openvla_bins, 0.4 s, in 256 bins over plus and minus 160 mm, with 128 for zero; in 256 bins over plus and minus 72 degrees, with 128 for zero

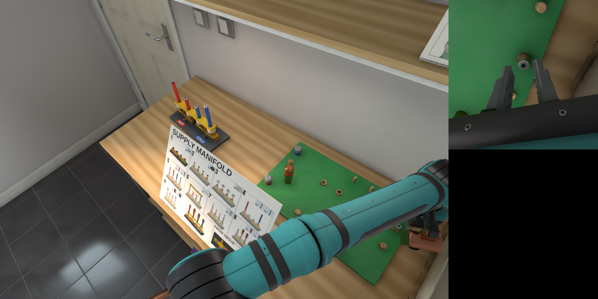R 506 210 751, 12 61 78, 95 15 -27, 27. Base. Camera 833, -13 -61 -78

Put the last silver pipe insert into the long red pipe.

129 132 133 128 128 128 62 128 128 128
